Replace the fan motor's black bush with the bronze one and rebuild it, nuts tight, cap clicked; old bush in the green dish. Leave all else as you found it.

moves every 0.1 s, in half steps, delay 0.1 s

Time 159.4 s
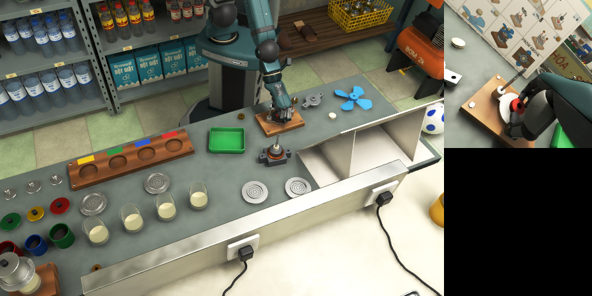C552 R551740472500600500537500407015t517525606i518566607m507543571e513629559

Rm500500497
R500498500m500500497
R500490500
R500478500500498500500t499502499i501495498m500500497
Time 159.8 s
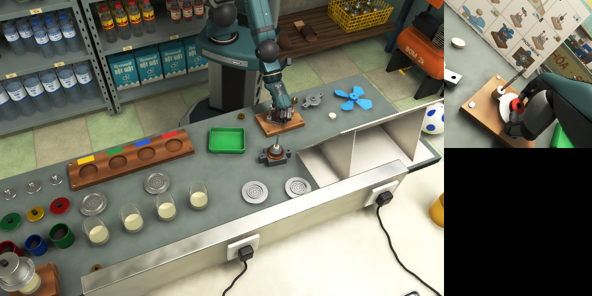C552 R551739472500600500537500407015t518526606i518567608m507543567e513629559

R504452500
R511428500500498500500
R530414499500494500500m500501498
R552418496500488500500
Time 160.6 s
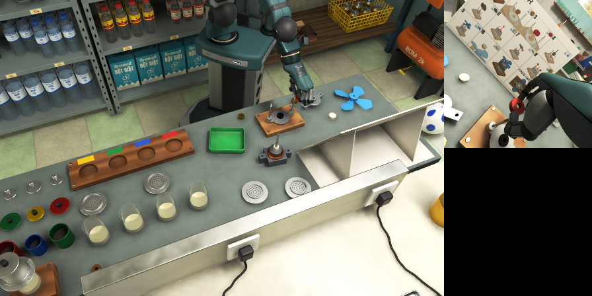C552 R567719470500600500547500412015t517526607i518567608m507544563e513628565

R579576498499488498500
R563590500499492498500
R541594500499494498500
R524590501
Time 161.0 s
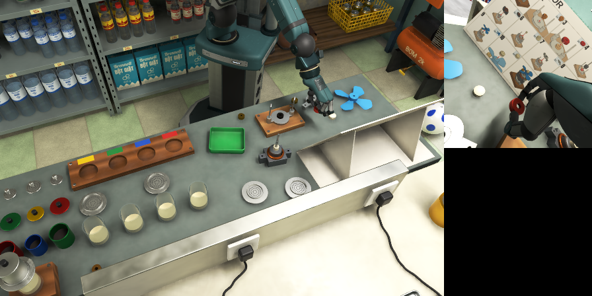C552 R584733469500600500556500417015t517526607i518567608m507544563e524634554

R512568502
R503542503i500496498
R501520502500500500500t500501500i500499500
Rt500499500i500501500
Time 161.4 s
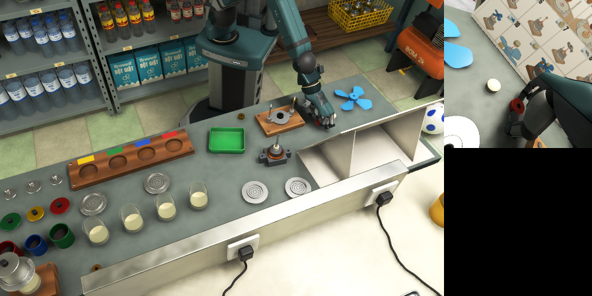C552 R587747470500600500557500418015t517526607i518567608m507544563e529639547

Rt499496500i500503500
Rt499494501i500505500
Rt498493500i499508500m500499505
Rt500497499i499507499m500499506
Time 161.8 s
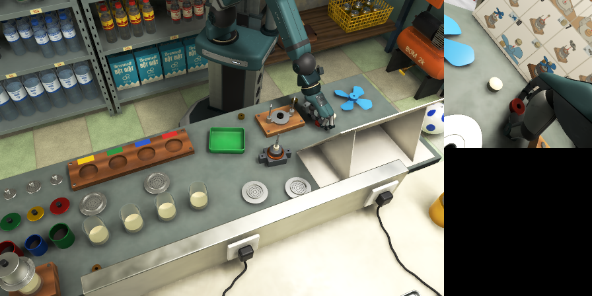C552 R587748470500600500557500418020t517522607i517570608m507544563e529639547

Rt500499499i499506499m500501507
Ri499502500m500500506
Rt500501500i500499500m500500505
Ri500497500
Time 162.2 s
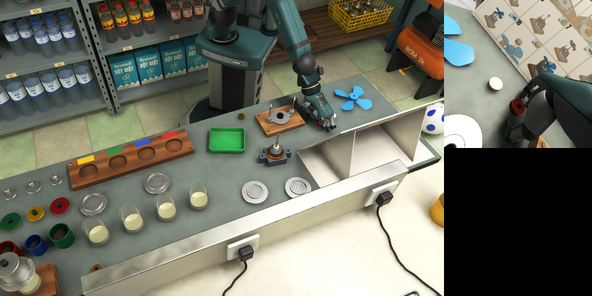C552 R587748470500600500557500418027t516519606i516577607m507544571e529639547

hold
hold
R500470500m500500501
R495440504t500503500i500497500
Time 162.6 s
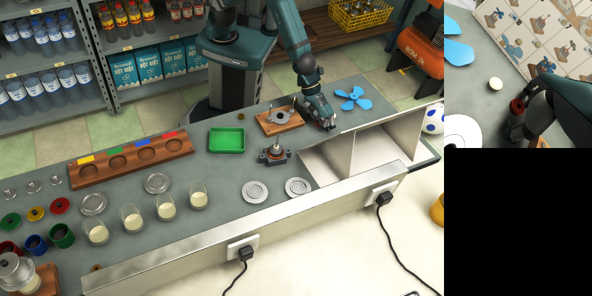C552 R587748470500600500557500418025t516519606i516575607m507544574e529639547

R476424516500502500500t500501500i500498500m499500500
R455426527500504500500t500502500i500498500
R435432531500508500500t500500499i500499500
R421442528500510500500t500501500
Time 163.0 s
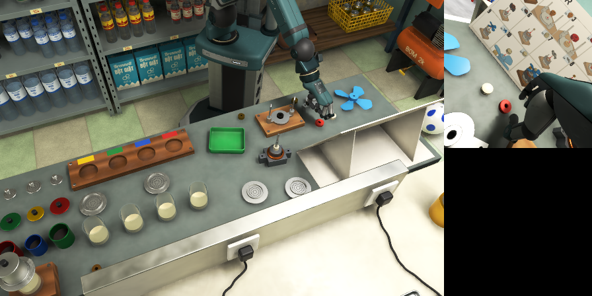C552 R583734473500600500556500417022t516521606i517572607m506544574e523633556

R412456517501514502500i500497500
R406470502501518502500t500499500i500500501
R407500484501520502500t501500500
R413530473501520502500i500501500
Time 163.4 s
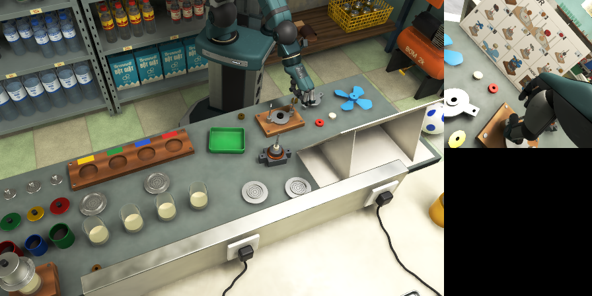C552 R565724477500600499547499412020t516522606i517570608m506544574e512627567

R437560474501514502500t500501500
R463576483501508502500
R481566491
R491546495
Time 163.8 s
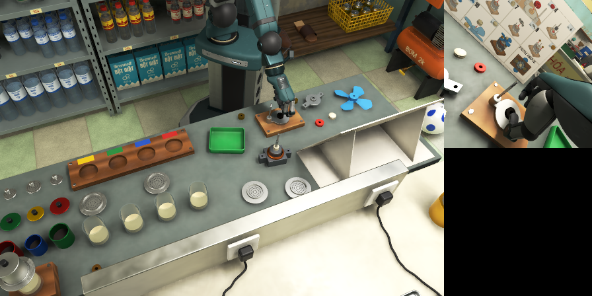C552 R552735472500600500538500407020t517522606i517571608m506544574e512628562

R496522500
hold
hold
R500500500t501505500i501495500
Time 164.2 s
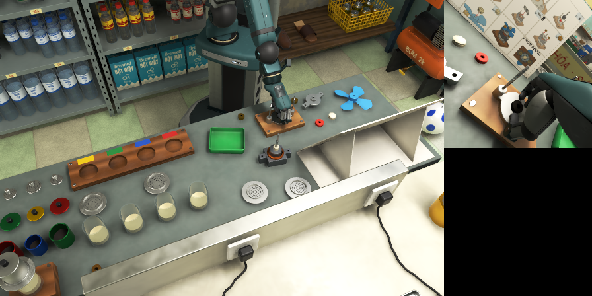C552 R551741472500600500537500407020t517522606i517571607m506544574e513630558

hold
R500502500i500495500
Ri500495500
Rt500501500i500495500
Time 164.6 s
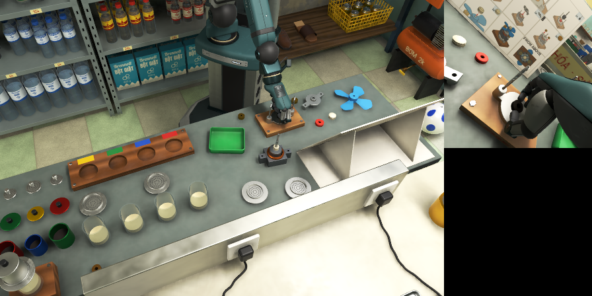C552 R551741472500600500537500407013t518527606i517566607m506544574e513630558

Rt500502500i501495500
Rt499499500i500499500
Rt500501499i500498499m501500499
Rt500503498i500497498m501500497
hold
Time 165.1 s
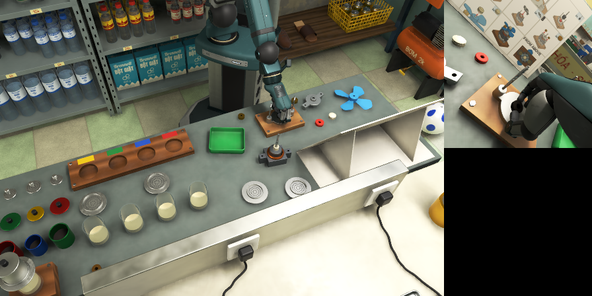C552 R551741472500600500537500407012t517527606i518564607m506543573e513630558

Rt501504499i501496499m500500497
Ri501495499m500500497
Rt500503499m500500497
R500498500m500500497
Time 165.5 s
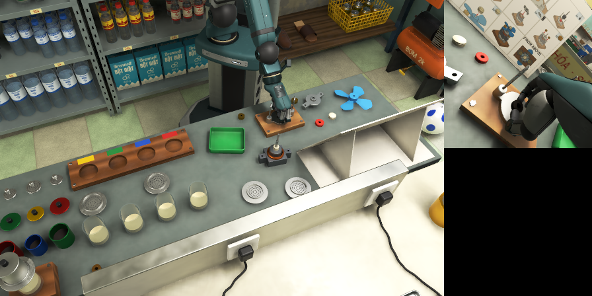C552 R551741472500600500537500407010t518529606i518563607m507543569e513630558

R500486500
R500466500m500500497
R500432500
R497408497500502500500
